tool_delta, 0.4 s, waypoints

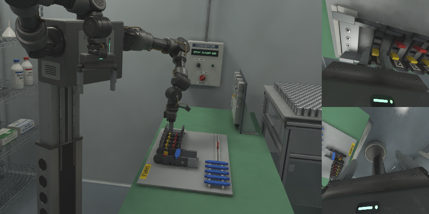R -204 279 1242, 1 100 0, -81 0 -58, 110. L 94 645 1912, 0 100 0, -12 0 -99, 30. Base. Camera 687, 2 26 97, 100 -6 0

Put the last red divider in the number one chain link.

R500500500 L502501472500500500500
